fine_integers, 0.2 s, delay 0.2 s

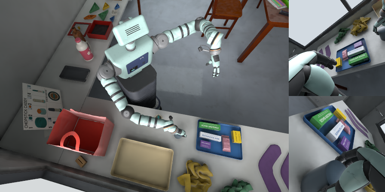R 644 -16 74, 1 0 -100, 82 58 0, 50, tips 16 6 106, 22 70 106, 2 69 106. L 465 343 393, 0 0 -100, -96 29 0, 81, tips 13 10 103, 18 -89 104, 3 -90 105. Base. Camera 687 -276 1183, -38 18 -91, 57 82 -7
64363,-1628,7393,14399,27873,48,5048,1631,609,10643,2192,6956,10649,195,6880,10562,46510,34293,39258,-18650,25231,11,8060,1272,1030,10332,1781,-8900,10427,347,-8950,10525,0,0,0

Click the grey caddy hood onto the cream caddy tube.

64312,-1663,10992,14394,27867,52,3588,1670,4777,9810,1954,4815,10280,327,4739,9872,46538,34295,39255,-18657,25239,12,8060,1272,1030,10332,1781,-8900,10427,347,-8950,10526,15,18,1
